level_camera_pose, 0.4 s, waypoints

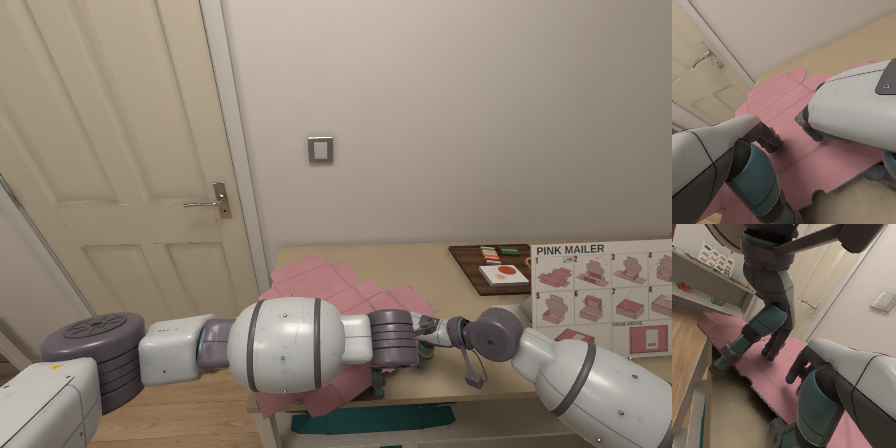R 151 630 418, -28 95 14, -77 -31 56, 39, tips 22 17 145, 22 99 146, 8 54 93. L 58 627 378, 4 100 -7, 52 -8 -85, 119, tips 21 14 152, 30 -130 153, 6 -130 154. Base. Camera 1455, 0 52 86, 100 0 0
R538658354472595514423469556039t500500500i500500500m500500500 L515657345504600493552492415119t500500500i500500500m500500500 B500500500

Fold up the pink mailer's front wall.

R537653356471595514423469556040t500500501 L515660344508599487552484416119i500500501m500508503
